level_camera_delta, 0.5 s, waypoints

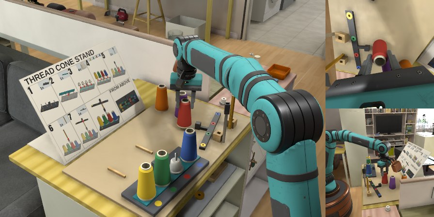R 85 706 1150, 0 100 0, -100 0 9, 41. Camera 820, 0 53 85, 100 0 0

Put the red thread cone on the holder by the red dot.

R491401437500500500492
